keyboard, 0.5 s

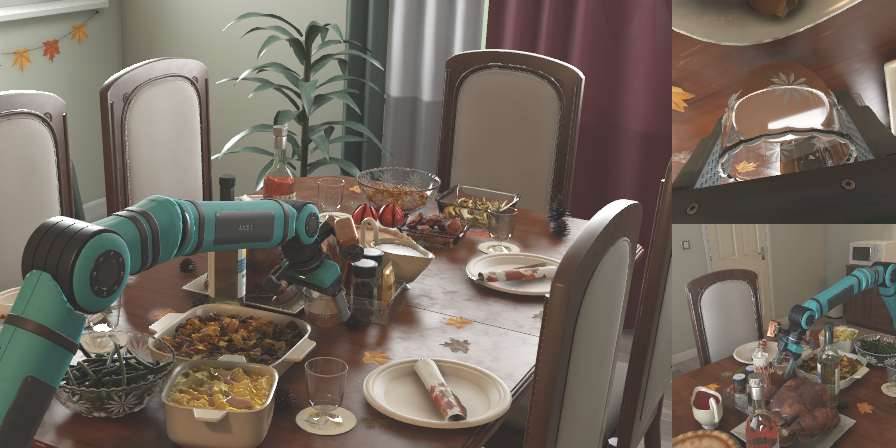R 11 819 1951, 31 89 35, -75 0 66, 82. Camera 1644, 1 31 95, 100 -4 0

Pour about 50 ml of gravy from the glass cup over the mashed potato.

> a1 f19 x10
